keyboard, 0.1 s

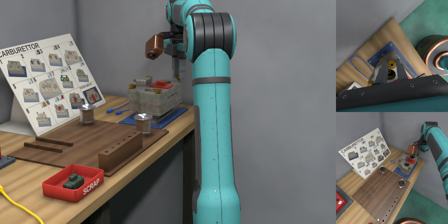R 38 407 1753, 0 100 0, 65 0 -76, 22. Camera 539, 0 30 95, 100 0 0

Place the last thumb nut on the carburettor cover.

> f1 x22
